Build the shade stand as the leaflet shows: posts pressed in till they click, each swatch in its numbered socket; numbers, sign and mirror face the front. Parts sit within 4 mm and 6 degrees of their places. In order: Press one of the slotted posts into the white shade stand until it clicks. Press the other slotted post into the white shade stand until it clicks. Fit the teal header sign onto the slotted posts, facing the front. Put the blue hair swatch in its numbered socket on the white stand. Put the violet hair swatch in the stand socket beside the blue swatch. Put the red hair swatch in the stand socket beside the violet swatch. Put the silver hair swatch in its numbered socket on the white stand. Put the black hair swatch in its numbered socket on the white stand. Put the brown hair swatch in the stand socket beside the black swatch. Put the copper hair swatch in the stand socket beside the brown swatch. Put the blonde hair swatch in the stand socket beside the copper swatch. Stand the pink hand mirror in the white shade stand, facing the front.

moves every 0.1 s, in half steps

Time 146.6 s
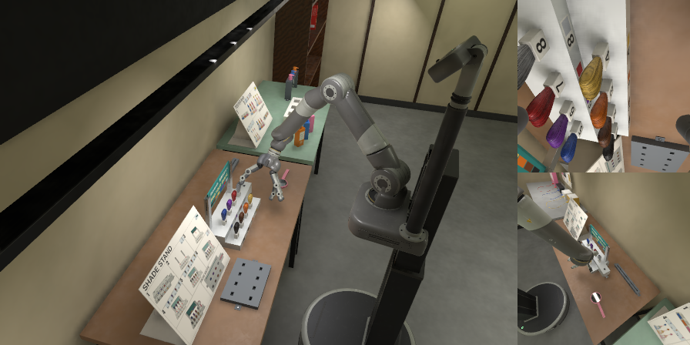C535 R503775605460583462588522457136t500419676i530621660m500578678r470624657e576641588

R513506517496530494500t500508499m500490499
R514508521496534494500t500507500m500489500
R515508526496536494500t500506500m500488500
R515508526494536494500t500507500m500487500
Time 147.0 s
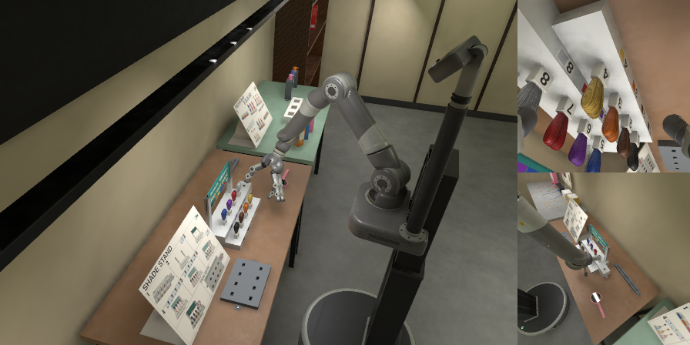C535 R506777610455584469574516435114t500427676i530621661m500564678r470624657e578640588

R515508524494534494500t500507500m500488500
R515508524496534492500t500508499m500488500
R514508523496536492500t500508500m500488499
R514508523496536494500t500509500m500488494
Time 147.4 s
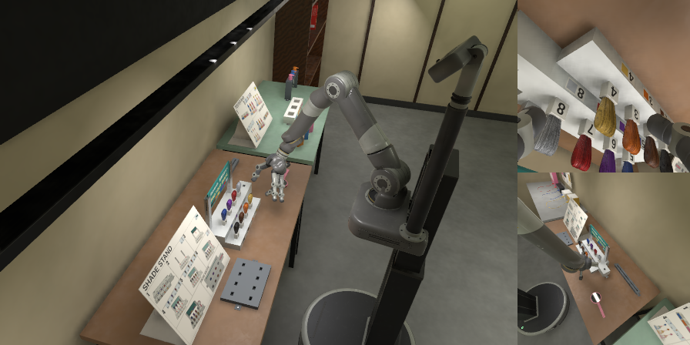C535 R510779615452585479554510416090t500436676i530621661m500549677r470624657e579639588

R515508526496536494500t500510500m500488488
R517508526496536494500t500510500m500487484
R515508524496534494500t500510500m500489489
R515508526496534494500t500509498m500489494
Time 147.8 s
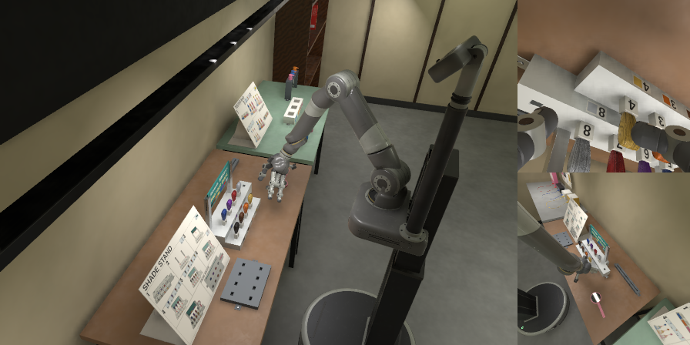C535 R513781621451586489529504404062t500447676i530621661m500532661r470624657e580638587

R515508526496536494500t500511492m500491498
R515508526497536495500t500512487m500494499
R515508526497536495500t500512484
R515508526497536495500t500512489
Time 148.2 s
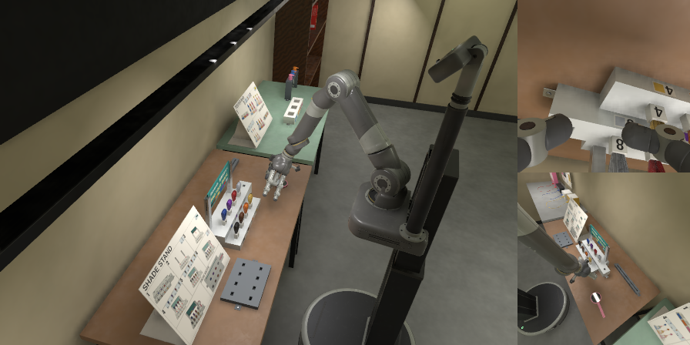C535 R516783627453588500501501400039t500463661i530621661m500525660r470624657e580637586

R514510528497536497500t500509494
R514510528497534497500t500507498
R515508526497536497500t500505500
R515508526497536497500t500497502m500498500
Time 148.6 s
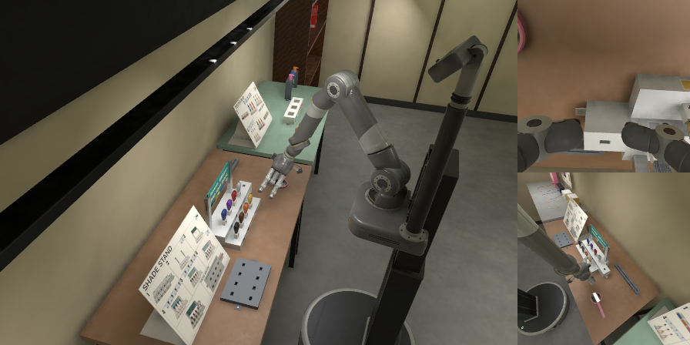C535 R520785634456589510474498404030t500471657i530621661m500525660r470625657e580638586

R515508526497536497500t500503501i500505496m500499500
R514508528497536497500
R514508528497536497500m500501500
R514508528499536497500i500501499
